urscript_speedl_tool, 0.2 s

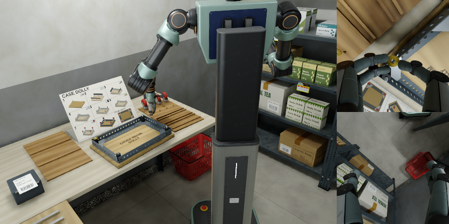R 573 673 1744, 0 100 0, -100 0 1, 126, tips 0 -75 146, 12 74 147, -12 74 147. L -147 805 1553, 0 100 0, -8 0 -100, 14, tips 0 18 130, 12 -15 131, -12 -12 131. Base. Camera 895, -3 46 89, 100 6 0

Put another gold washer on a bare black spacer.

speedl(in_tool([0.000, 0.000, 0.000, 0.00, 0.00, 0.00]), a=5) # right
rq_move(0) # right
set_thumb([0.000, 0.000, 0.000]) # right
set_index([0.000, 0.000, 0.000]) # right
set_middle([0.000, 0.000, 0.000]) # right
speedl(in_tool([-0.001, 0.025, -0.010, 0.00, 0.00, 0.06]), a=5) # left
rq_move(255) # left
set_thumb([0.000, 0.000, 0.000]) # left
set_index([0.000, 0.000, 0.000]) # left
set_middle([0.000, -0.005, 0.001]) # left
set_base([0.000, 0.000, 0.00])
